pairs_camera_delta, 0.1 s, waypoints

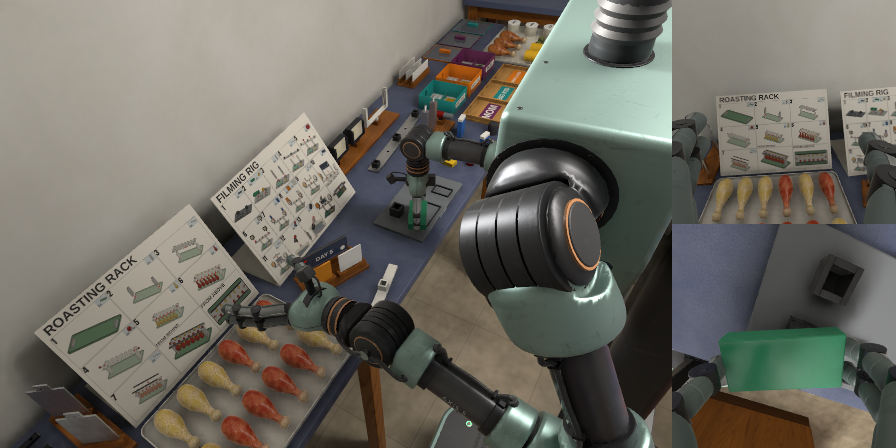R 230 -34 1339, 12 71 69, 17 -70 69, 94, tips 0 -56 146, 12 55 147, -12 55 147. L -119 105 799, -78 -20 59, 59 -53 61, 126, tips 0 75 145, 12 -74 147, -12 -74 147. Base. Camera 1000, -11 -71 -69

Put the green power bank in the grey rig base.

R: position x=+24 y=-17 z=+34 rotation rx=+2.1 ry=+12.6 rz=+13.0 grip=-16 thumb thumb_x=+0 thumb_y=+23 thumb_z=-1 index index_x=+0 index_y=-18 index_z=+0 middle middle_x=+0 middle_y=-18 middle_z=+0 | L: position x=+0 y=+0 z=+0 rotation rx=+0.0 ry=-0.1 rz=-0.1 | base forward=+0 left=+0 turn_left=+0.0
